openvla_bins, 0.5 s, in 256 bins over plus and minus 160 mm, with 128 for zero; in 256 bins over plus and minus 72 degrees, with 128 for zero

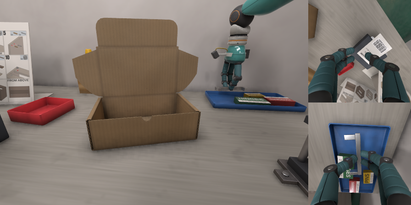R 294 -65 572, 2 94 35, 2 -35 93, 4, tips 0 -13 144, 12 9 146, -12 8 146. L -369 -43 243, 7 91 40, -81 28 -51, 24, tips 0 21 145, 12 -20 146, -12 -20 146. Base. Head -42 21. Camera 210, 0 -93 -36

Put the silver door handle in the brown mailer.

85 134 43 128 95 115 0 128 128 128 128 128 128 128 128 128 128 128 128 128 128 128 49 128 128 128 128 128 128 128 128 128 128 128 128 128 128
